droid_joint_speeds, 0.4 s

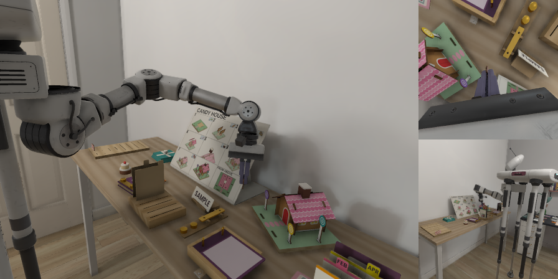R joints -38 107 102 94 61 76 -98, 746 -108 944, -15 -16 -98, -76 66 0, 2. Torso joints 650. Base. Camera 256 -681 1301, 50 82 -29, 86 -51 4

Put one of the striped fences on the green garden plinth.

[0.39, -0.10, 0.21, -0.27, 0.09, -0.29, -0.71, 1.00, 0.000, 0.000, 0.000, 0.000]
